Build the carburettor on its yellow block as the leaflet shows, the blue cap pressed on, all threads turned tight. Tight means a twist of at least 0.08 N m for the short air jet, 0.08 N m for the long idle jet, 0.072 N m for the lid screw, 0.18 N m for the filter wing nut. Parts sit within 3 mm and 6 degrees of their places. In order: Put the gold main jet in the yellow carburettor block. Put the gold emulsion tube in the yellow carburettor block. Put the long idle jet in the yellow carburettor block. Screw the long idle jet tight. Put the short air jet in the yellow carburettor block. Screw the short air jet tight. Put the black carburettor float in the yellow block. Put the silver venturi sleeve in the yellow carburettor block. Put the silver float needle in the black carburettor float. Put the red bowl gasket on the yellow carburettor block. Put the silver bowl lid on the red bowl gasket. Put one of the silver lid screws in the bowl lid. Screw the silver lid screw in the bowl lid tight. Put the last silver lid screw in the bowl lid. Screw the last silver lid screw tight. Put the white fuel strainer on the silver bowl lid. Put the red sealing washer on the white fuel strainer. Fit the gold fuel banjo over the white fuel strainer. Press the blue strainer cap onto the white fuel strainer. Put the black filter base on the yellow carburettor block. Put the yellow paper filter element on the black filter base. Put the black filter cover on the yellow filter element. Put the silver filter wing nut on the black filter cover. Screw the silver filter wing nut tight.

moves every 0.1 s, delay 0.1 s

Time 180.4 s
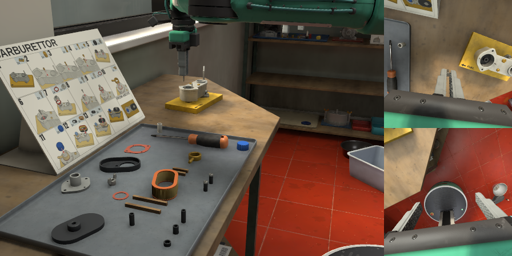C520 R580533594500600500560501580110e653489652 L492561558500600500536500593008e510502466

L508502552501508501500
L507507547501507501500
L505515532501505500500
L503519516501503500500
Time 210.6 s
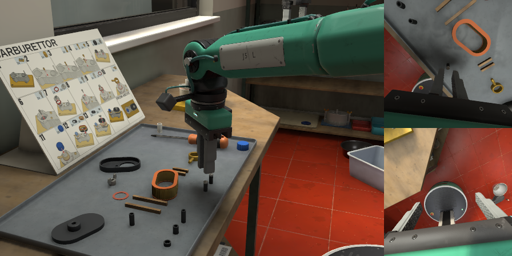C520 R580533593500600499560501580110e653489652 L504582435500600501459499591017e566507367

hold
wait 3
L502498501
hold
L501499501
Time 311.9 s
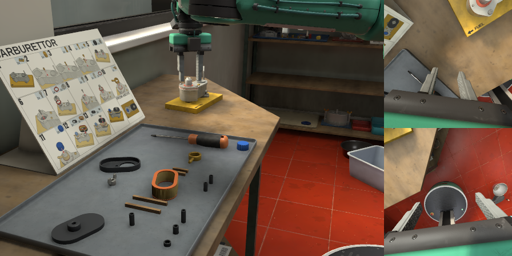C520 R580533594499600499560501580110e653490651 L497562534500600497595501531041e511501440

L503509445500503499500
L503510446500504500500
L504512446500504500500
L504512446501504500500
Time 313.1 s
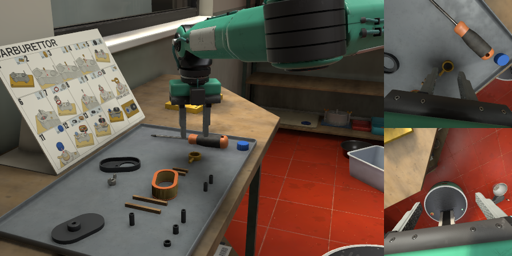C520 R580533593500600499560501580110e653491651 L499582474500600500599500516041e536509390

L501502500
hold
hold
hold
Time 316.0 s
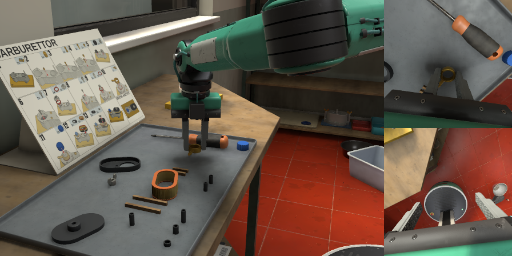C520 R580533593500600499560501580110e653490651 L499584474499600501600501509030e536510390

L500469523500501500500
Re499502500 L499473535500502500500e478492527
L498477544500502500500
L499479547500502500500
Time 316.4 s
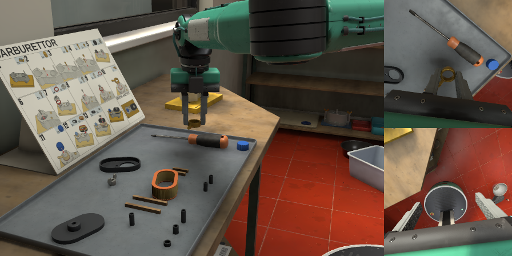C520 R580533594500600499560501580110e653491651 L498573488499600501600501507030e528507400

L500480548500502500500
L499481548500502501500
L499481548500502501500
L499482548500502500500e481490546
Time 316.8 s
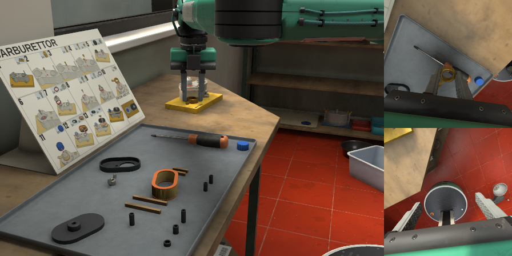C520 R580533593500600500560501580110e653491651 L498565510499600500600501504030e518504418

L499483549501503500500e484488546
L499485549
L499487549500502500500
L499490550500502500500
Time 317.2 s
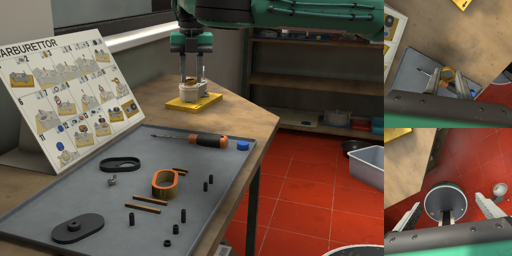C520 R580533594500600500560501580110e653491651 L497558532500600501600500500030e511500439

L499493550500502501500
L499496550501502501500
L499497551501502501500e499499553
L499498550500502501500e502499555
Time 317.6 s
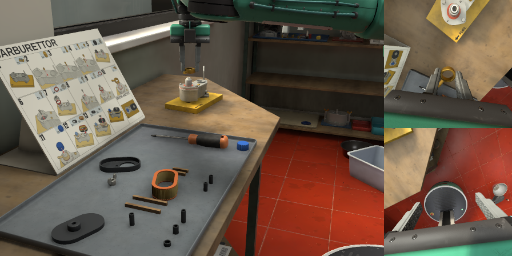C520 R580533594500600499560501580110e653491651 L496556554500600501600500497030e510499461

L499500550500503501500e505501555
L499504548e508504552
L499509544501502500500e510506548
L499515529
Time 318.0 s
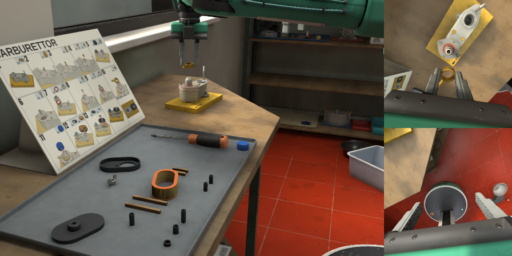C520 R580533594500600499560501580110e653491651 L495559576500600500600500494030e513500483

L499518514501501501500
L499514503
L500507499
L500503498
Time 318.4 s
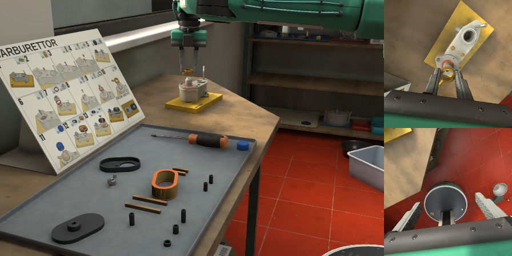C520 R580533594499600499560501580110e653491651 L495565580499600501600501493030e514503487

L501502499
L501501499
hold
hold
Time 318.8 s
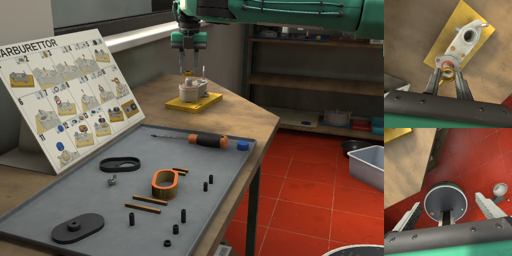C520 R580533594499600499560501580110e653491651 L495566580499600501600501493030e514504487

hold
hold
L500499498
hold
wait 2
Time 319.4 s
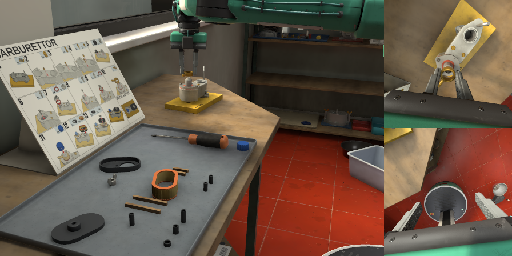C520 R580533594499600499560501580110e653491651 L495566579499600501600501493030e514504487

L501500499500499500500
L501502499
L500504499500499500500
L500504499
L501504499
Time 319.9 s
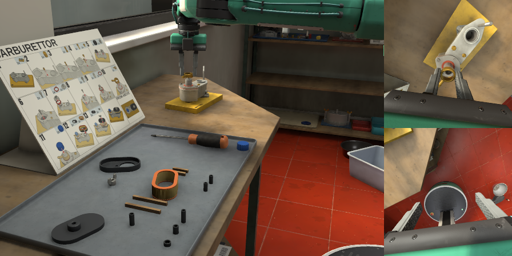C520 R580533594499600499560501580110e653491651 L495567579499600501600501494030e514505487

L501504499
L501505499
L501505500
L501505500
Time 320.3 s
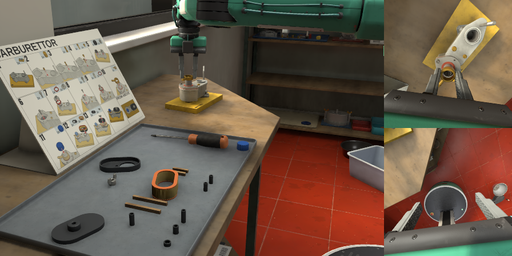C520 R580533594499600499560501580110e653491651 L495569579499600501600501494030e514506487

L501507500
L500506499
L501504498
L501504498
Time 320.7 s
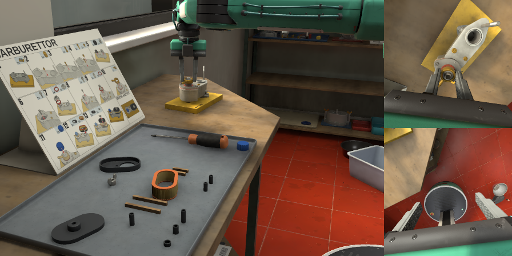C520 R580533594500600499560501580110e653491651 L495572579500600501600501494030e514508487

L500504498
L500504498500500500510
L500502498500500500507
hold
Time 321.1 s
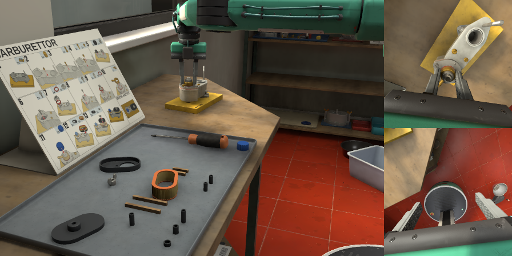C520 R580533594499600499560501580110e653491651 L495574579500600501600500494037e514509487

hold
hold
hold
L501484500
L502471498500499500500e501484500
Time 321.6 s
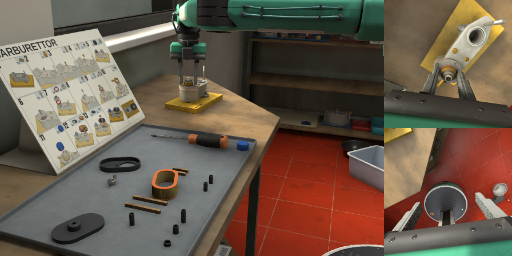C520 R580533594500600499560501580110e653491651 L495572579500600501600500494037e514508487

Re498500499 L506469487500494500500
L511475474500489500500e494487474
L515484463500486500500
L518494455500484499503
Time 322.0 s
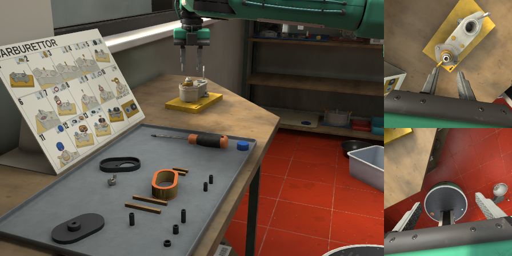C520 R581533594499600499560501580110e653491651 L499561569499600501600501509037e511501476

L519497453500483499500
L519499452499484500500
L520501452499484500500e499499457
L520502452500484499500e502497455
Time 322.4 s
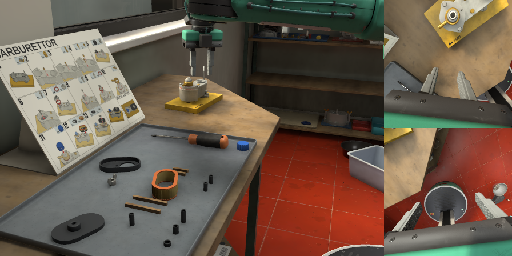C520 R580533594500600499560501580110e653490651 L507561549499600501594501533040e510500455

L520504452500484499500
L519506453499483499500
L519508453499483499500
L520511453500484499500
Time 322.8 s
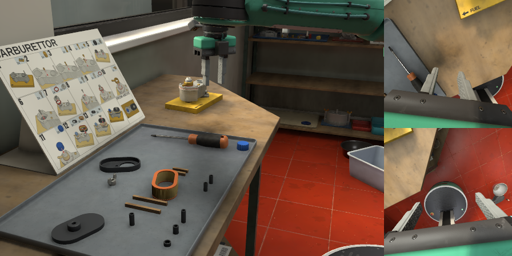C520 R580533594499600499560501580110e653491651 L515564528499600501583500556040e512501434

L519512454500484500500
L519513455499483500500e514506459
L519514455499484499500e517504460
L519514456500484499500
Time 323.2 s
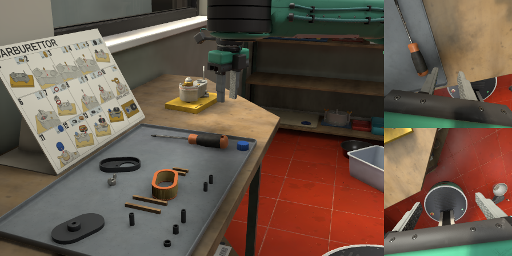C520 R580533594500600499560501580110e653491651 L523570508499600501566500575040e519504415

L518517457500484500500
L516519462499485500500
L512521473499489500500
L507519485500493500500
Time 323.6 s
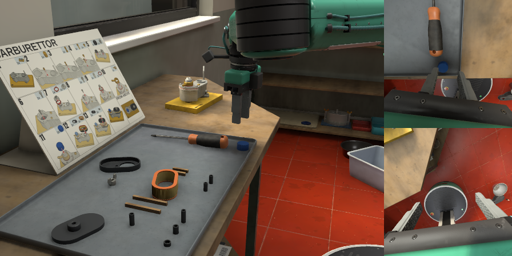C520 R580533593499600500560501580110e653491651 L529579492499600501549500587040e528509399

L504513494500496500500
L502506498
L501502500
hold
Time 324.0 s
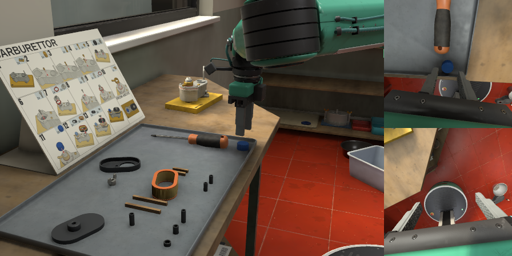C520 R580533594500600499560501580110e653491651 L530583490499600501546500589040e529510398

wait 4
L501499501
hold
L501500501
hold
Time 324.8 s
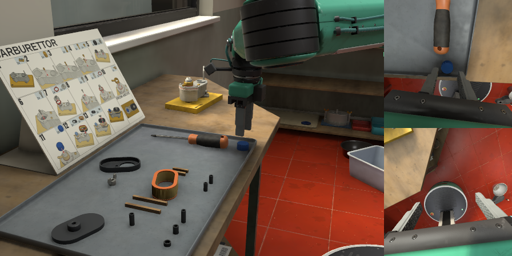C520 R580533593500600499560501580110e653491651 L530583490499600501546500589040e529510398

hold
L502505499
L502512498
L501516498
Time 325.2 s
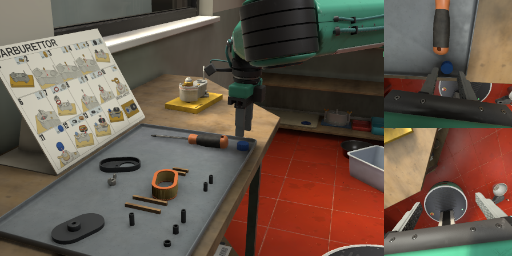C520 R580533594500600499560501580110e653491651 L530584490499600501546500589040e529510398

L501515499
L502512500500500499500
L501508500
L501504500
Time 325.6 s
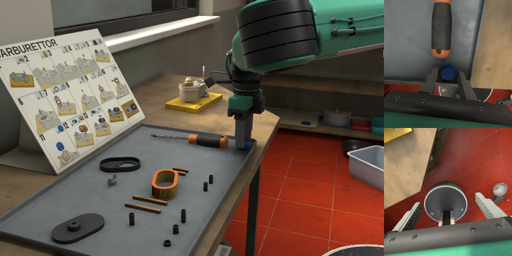C520 R580533594500600499560501580110e653491651 L530591490500600501546500589040e528512399

hold
hold
L501499500500500501460
hold
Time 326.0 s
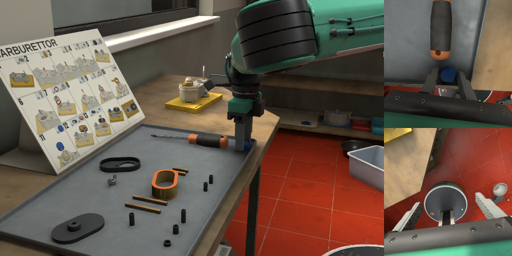C520 R580533593500600499560501580110e653491651 L530592490500600501546500589034e528512400

hold
hold
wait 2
L501494500
L501487500
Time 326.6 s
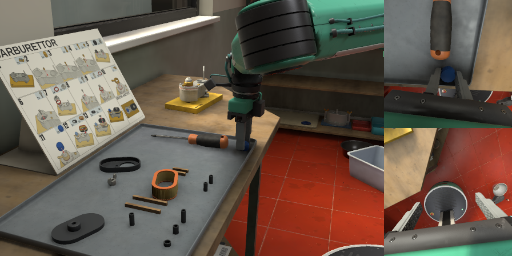C520 R580533594500600499560501580110e653491651 L530592490499600501546500589029e528512400

L501480500
L501474502
L497468511
L493467521499499499500
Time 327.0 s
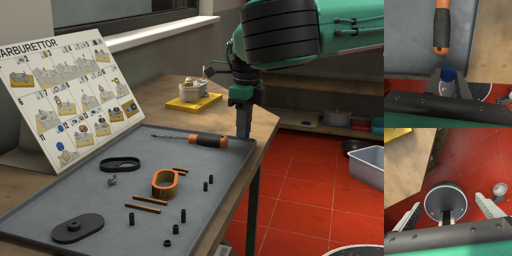C520 R580533593500600500560501580110e653491651 L529581492499600501546500589029e528510399

Re499502500 L488470532e479487532
L485474540500499500500e477486539
L484477544e478487542
L484478545500499501500
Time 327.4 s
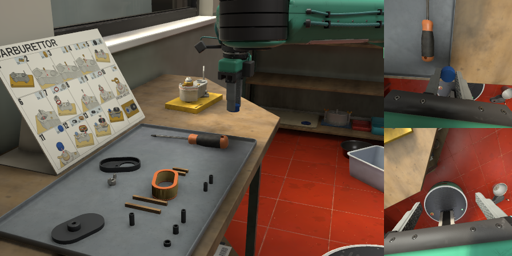C520 R580533594500600500560501580110e653492651 L523569508500600500544500590029e519504415

L484478545
L484479545501499500500
L483482545501499500500
L482484546501499501500
